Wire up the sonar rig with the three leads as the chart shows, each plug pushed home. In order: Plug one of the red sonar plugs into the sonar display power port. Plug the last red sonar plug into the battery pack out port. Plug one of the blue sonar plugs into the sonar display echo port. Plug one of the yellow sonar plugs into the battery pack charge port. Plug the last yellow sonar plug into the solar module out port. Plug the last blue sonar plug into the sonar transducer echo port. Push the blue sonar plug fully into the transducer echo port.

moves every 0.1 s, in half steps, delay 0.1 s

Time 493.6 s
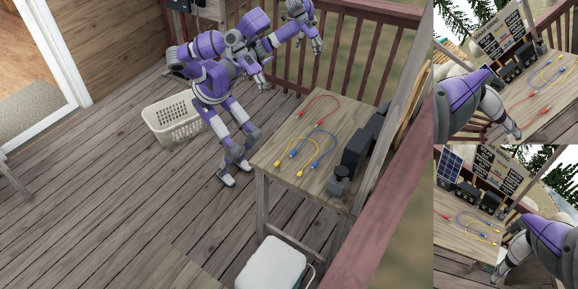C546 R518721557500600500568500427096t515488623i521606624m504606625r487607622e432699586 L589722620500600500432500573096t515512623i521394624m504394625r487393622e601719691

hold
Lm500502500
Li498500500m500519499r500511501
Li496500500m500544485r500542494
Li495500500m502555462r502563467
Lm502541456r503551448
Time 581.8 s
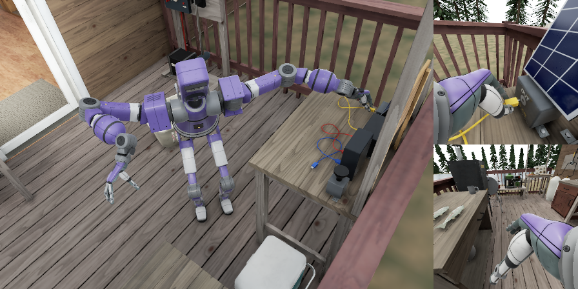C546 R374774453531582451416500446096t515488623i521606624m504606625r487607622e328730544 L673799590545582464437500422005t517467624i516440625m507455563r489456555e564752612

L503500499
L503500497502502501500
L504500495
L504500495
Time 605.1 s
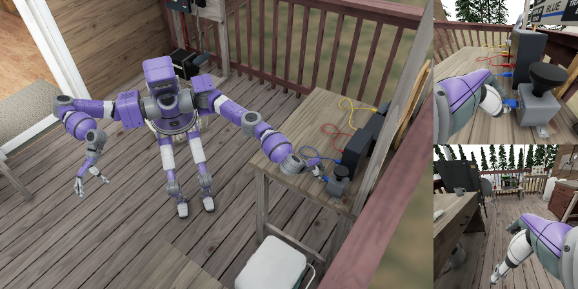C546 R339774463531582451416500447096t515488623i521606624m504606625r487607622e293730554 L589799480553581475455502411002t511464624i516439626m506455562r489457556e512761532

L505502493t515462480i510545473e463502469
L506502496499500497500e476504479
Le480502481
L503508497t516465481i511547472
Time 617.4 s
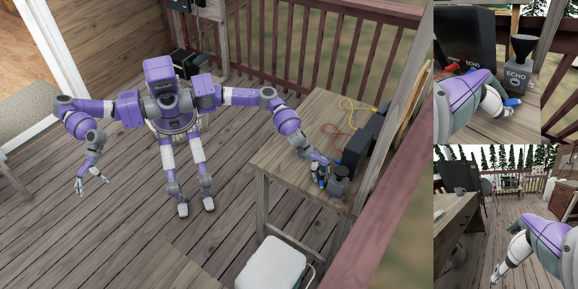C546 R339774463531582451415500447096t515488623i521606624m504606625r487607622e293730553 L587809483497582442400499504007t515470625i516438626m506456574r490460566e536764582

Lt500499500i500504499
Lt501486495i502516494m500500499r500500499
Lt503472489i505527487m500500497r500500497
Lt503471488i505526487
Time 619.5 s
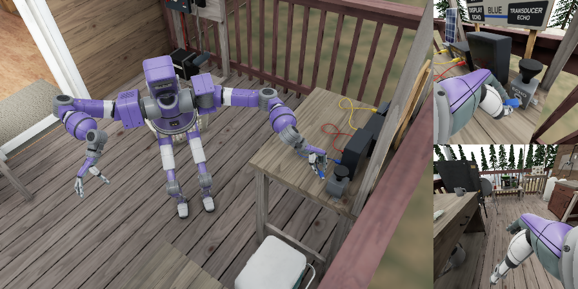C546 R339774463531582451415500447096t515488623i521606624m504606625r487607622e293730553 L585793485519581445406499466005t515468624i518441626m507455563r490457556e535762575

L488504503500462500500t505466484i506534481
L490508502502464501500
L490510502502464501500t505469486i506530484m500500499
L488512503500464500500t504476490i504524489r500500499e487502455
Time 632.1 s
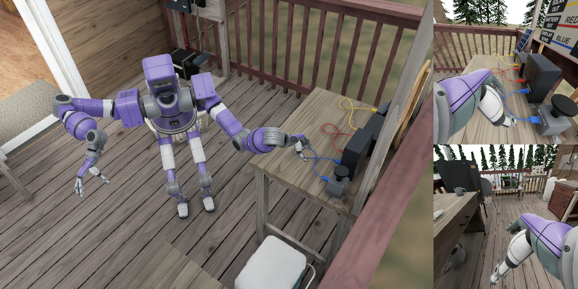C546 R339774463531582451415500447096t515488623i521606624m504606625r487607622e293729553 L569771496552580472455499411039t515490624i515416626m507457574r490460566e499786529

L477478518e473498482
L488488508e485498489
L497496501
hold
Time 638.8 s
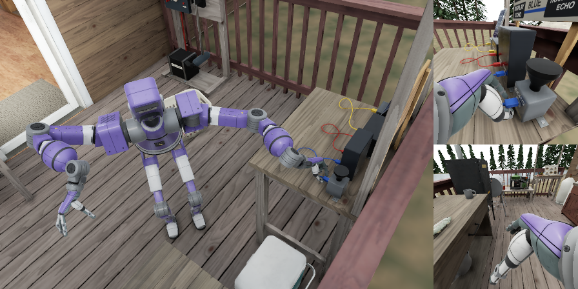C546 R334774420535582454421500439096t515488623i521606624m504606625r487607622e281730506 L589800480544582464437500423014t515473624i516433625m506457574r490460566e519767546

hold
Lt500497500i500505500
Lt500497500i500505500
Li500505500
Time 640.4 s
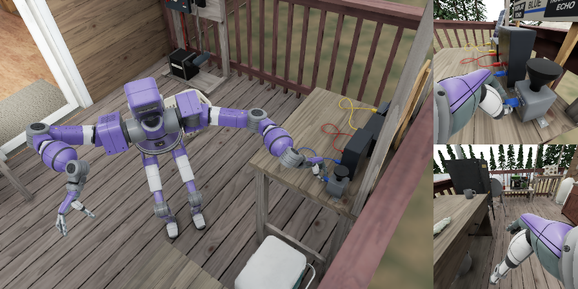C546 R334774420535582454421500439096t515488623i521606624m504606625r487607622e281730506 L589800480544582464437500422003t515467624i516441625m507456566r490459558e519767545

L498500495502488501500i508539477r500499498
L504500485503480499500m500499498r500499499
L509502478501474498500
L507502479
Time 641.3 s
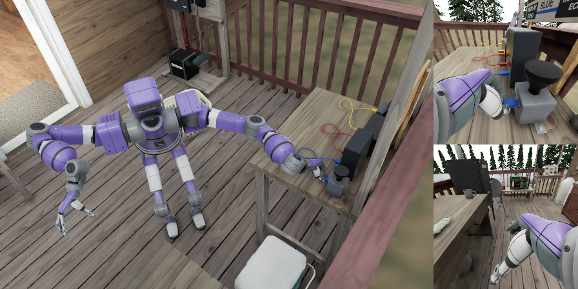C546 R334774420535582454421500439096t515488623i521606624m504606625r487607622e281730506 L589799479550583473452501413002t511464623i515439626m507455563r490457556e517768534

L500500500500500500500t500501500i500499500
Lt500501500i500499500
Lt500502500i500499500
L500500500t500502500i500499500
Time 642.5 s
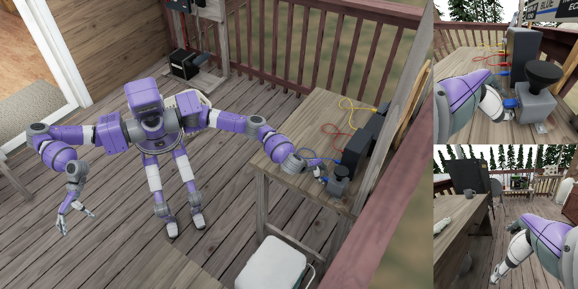C546 R334774420535582454421500439096t515488623i521606624m504606625r487607622e281730506 L589799479550582473451501413021t515478624i515428625m506456573r490460565e517768535

L500500500m500500501r500500501
hold
L496492505
L489480510
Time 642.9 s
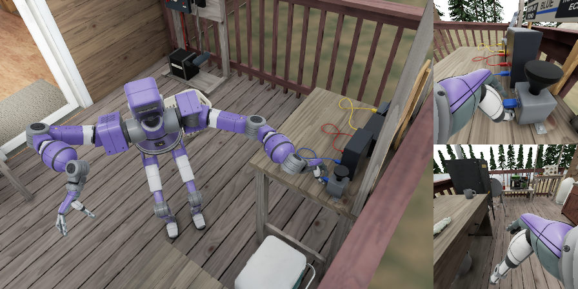C546 R334774420535582454421500439096t515488623i521606624m504606625r487607622e281730506 L589799479550583473451501413020t515478625i515429625m506457574r490460566e517768535

L480466515
L473454523499502502500
L463444530499506502500t500506500i500494500e512476549
L456438537500510500500t500511500i500488500e511472566
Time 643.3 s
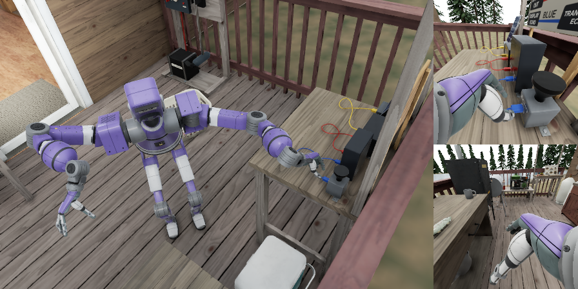C546 R334774420535582454421500439096t515488623i521606624m504606625r487607622e281730506 L583789484549582472450500414022t515479625i515428625m506457574r490460566e519764544

L450436541500516500500t500511500i500488500
L446438544499520502500
L450444541501520503500
L457452538501518503500
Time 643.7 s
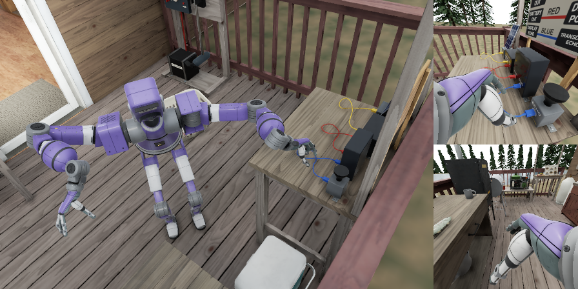C546 R334774420535582454421500439096t515488623i521606624m504606625r487607622e281730506 L572776493545582465439500421038t515490625i515416625m506457574r490460566e520760559

L466462529499514502500
L476474520500510500500
L484482511502508501500
L493492506
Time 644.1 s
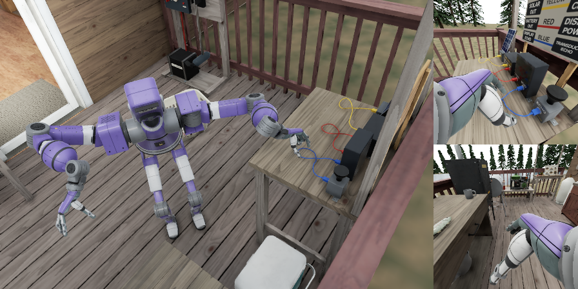C546 R334774420535582454421500439096t515488623i521606624m504606625r487607622e281730506 L566769498542582462432500427038t515490625i515416625m506457574r490460566e520758566

hold
hold
hold
hold
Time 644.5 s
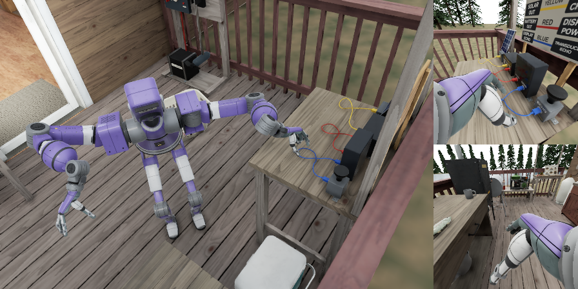C546 R334774420535582454421500439096t515488623i521606624m504606625r487607622e281730506 L566769498541583462432500427038t515490625i515416625m506457574r490460566e520758566

hold
hold
hold
hold
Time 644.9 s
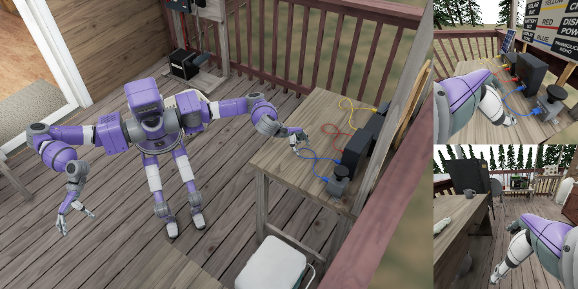C546 R334774420535582454421500439096t515488623i521606624m504606625r487607622e281730506 L566769498541583462432500427038t515490625i515416625m506457574r490460566e520758566

done
